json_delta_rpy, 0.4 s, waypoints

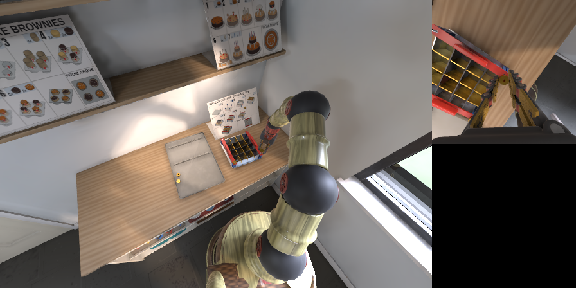R 611 -195 931, 0 1 -100, -61 -79 -1, 23. Base. Camera 52 179 1866, 56 -5 -83, -9 -100 0

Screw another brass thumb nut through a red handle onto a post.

{"arm": {"position": {"x": 0.4, "y": -0.3, "z": -5.9}, "rotation": {"roll": -0.6, "pitch": -0.3, "yaw": 1.6}, "grip": 0.11}}
